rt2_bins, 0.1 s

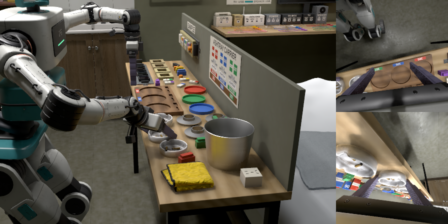R 484 -58 20, 43 63 -64, -83 56 0, 96. L 381 293 128, 0 0 -100, 0 100 0, 128. Base. Camera 435 -1337 606, 5 93 -36, 100 -6 0

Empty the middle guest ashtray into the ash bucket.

0 128 128 128 128 128 128 84 128 128 128 128 128 128 0 128 128 128
